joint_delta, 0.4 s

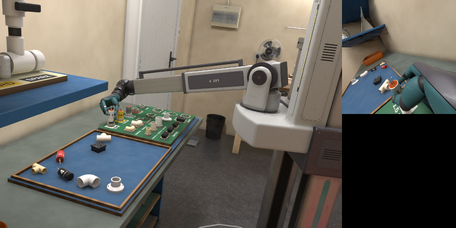R joints 31 74 278 64 -100 -39, 692 -157 896, -41 79 -46, 89 46 0, 5, tips 15 30 122, 16 67 123, 7 33 70, -8 29 64, -17 31 56. Torso joints 678. Base. Camera 383 1162 1337, 2 -95 -30, -99 -5 11

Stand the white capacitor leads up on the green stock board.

R502493515500469499495t501511497i501488498m500500500r500500498l501500501 B500500500
